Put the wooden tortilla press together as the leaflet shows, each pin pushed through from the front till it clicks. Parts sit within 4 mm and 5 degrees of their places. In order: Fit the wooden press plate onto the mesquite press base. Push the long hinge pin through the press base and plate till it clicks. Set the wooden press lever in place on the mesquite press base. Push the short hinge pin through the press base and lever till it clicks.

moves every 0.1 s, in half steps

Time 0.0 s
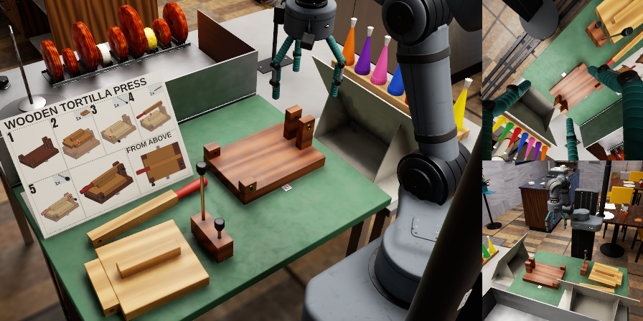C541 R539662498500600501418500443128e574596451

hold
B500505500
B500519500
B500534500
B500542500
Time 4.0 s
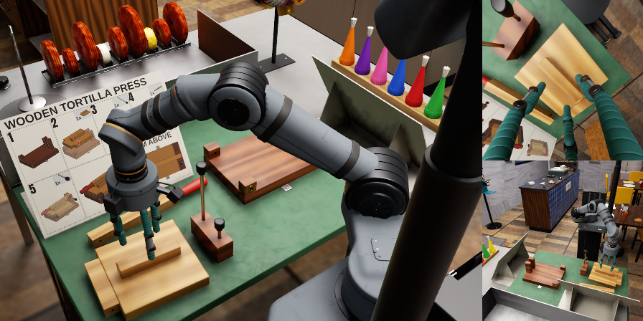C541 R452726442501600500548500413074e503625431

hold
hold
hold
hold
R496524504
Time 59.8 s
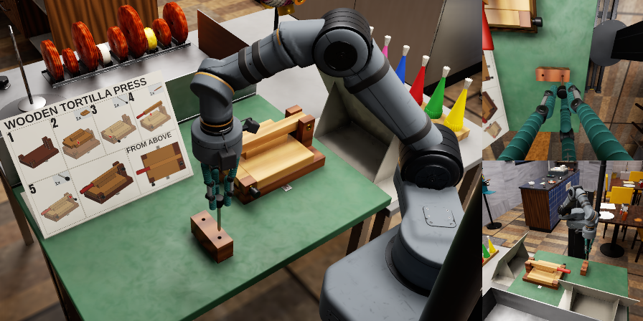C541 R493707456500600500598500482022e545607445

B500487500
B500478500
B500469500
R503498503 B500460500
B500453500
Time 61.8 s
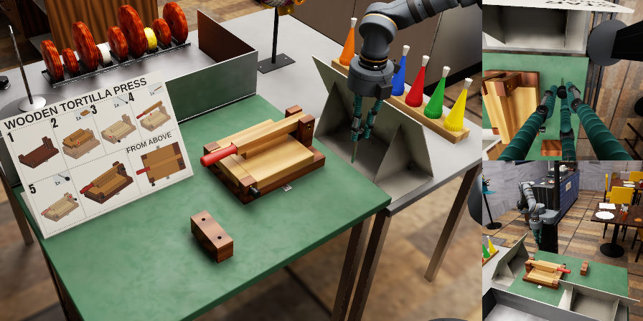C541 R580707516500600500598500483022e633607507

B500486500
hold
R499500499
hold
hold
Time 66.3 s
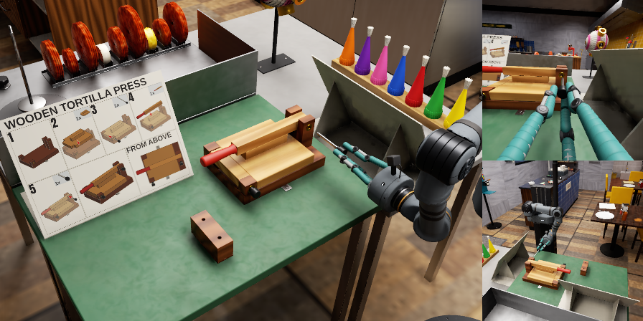C541 R574725517444501583558429540022e604668446

hold
hold
hold
R501500501
hold
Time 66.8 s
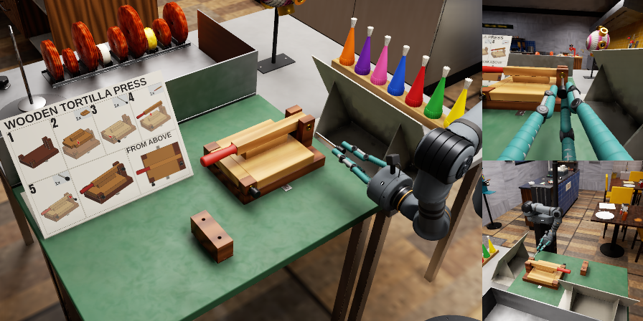C541 R573725518443501582558429540022e603668447

R496500504501502501500
R490500510
R488502511
R490502513
R488500517
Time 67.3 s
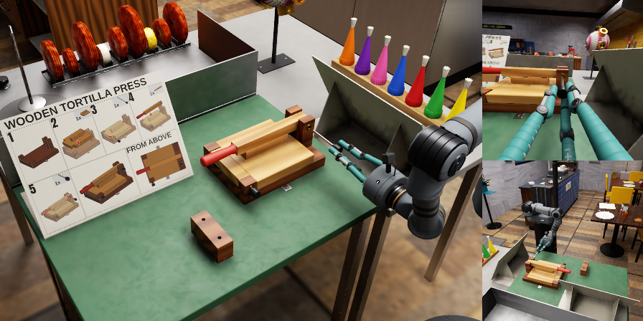C541 R571726520444500583559429539022e601669450

R487500521
R485500522
R485500519
R491500511
hold
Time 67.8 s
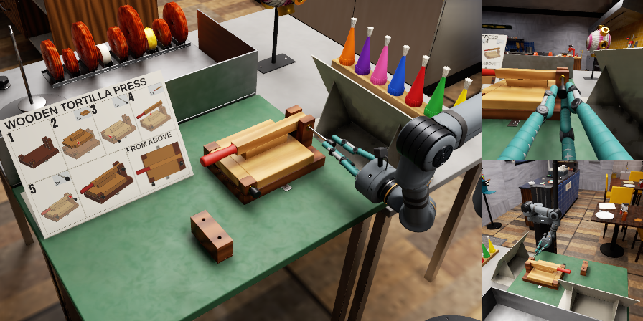C541 R567725525444500583559429539022e597668456

hold
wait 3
R499500499
hold
R499500499
hold
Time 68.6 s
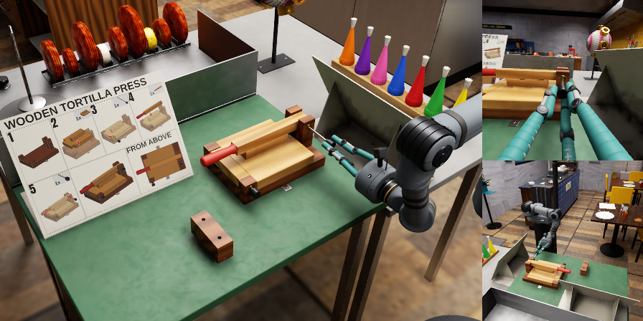C541 R567725525444500583559429539022e597669456

hold
R491500511
R484500524500498500500
R480500531
R478502532
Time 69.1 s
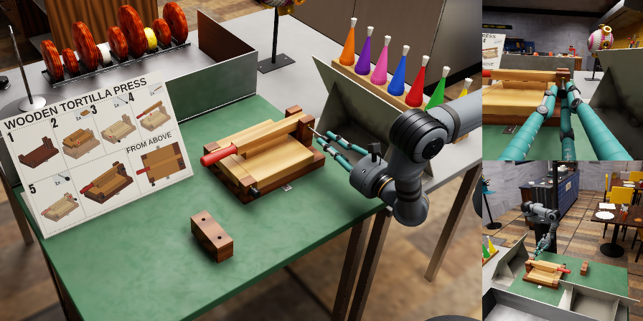C541 R564725530444500583559429540022e595668462

R475500535501498501500
R472502540
R471502542
R474502536
R477502531
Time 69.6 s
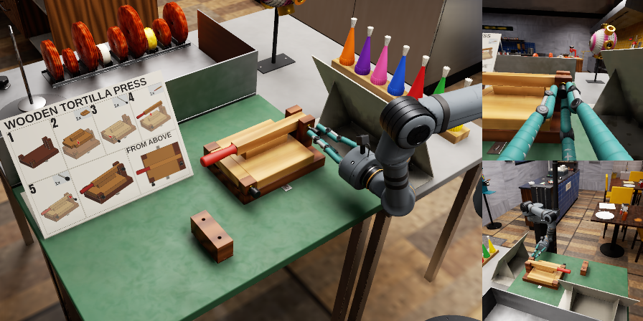C541 R558725538443498582559429539022e592668474

R480502528
R485502519
hold
hold
R497502506
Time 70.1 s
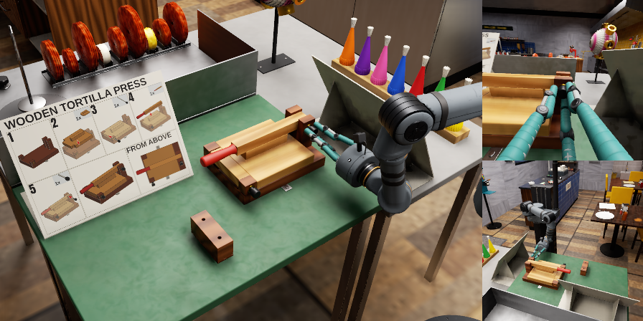C541 R557725540443499582559429539022e592668477

R500502500
R501502499
hold
hold
R501502499499500499519
hold
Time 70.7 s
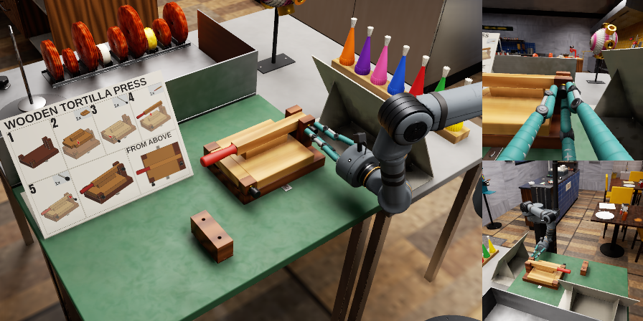C541 R557726540443499582559429540025e592668477

hold
hold
hold
hold
R506500492
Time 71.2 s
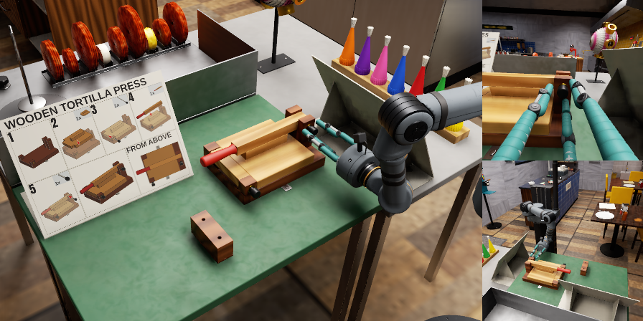C541 R557726540443499582559429540041e592668477

R516500476e509500469
R528492460500500500538e515496447
R539480449
R541460444
R537438446
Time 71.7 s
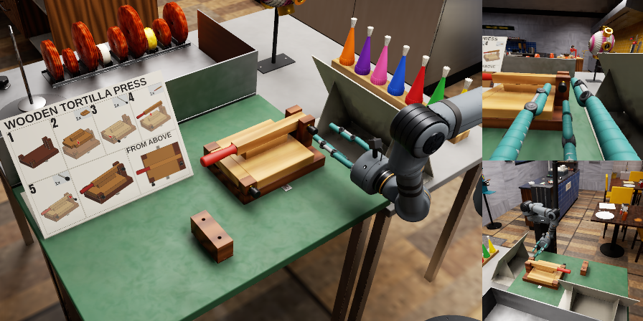C541 R564723530442499582558429541050e596664462

R532428455
R526436467
R517458478
R507482490e517484492
Re504498502
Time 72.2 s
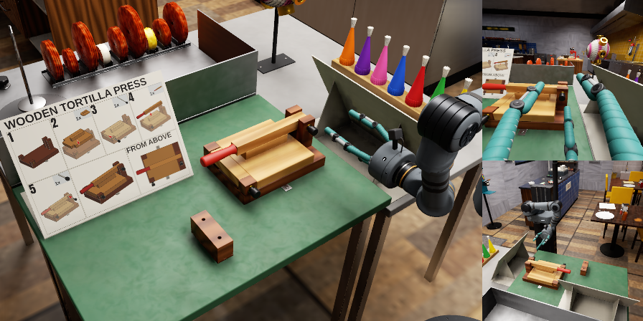C541 R571708520442500582558429541079e602651451

hold
hold
hold
hold
hold
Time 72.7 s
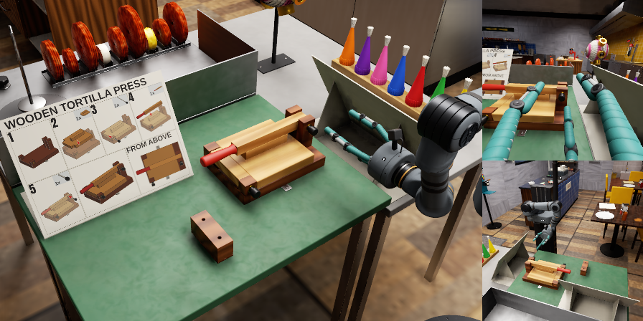C541 R571708520443499582558430540079e602651451

hold
hold
hold
hold
hold
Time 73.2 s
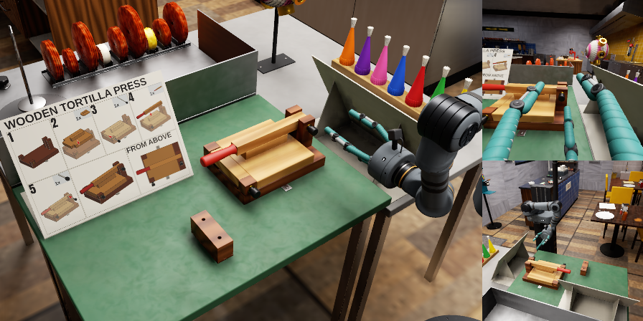C541 R571708520443499582558429540079e602651451

done
